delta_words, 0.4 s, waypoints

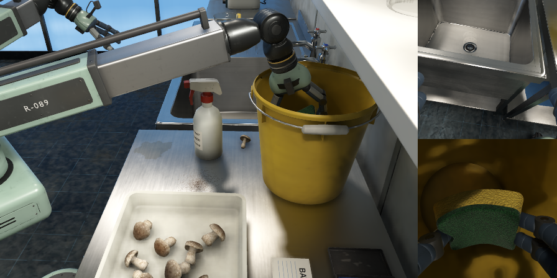R 211 455 785, 38 92 5, 91 -37 -18, 66, tips 0 -46 146, 12 37 147, -12 36 146. L -339 432 1297, 75 66 -3, 3 -7 -100, 126, tips 0 75 145, 12 -74 147, -12 -74 147. Camera 1535, -1 54 84, 100 3 0

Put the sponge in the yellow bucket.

R right 8 down 85 tipaway 1 cw 4 tipleft 8 close 15t500505500i500496500m500498500 L right 0
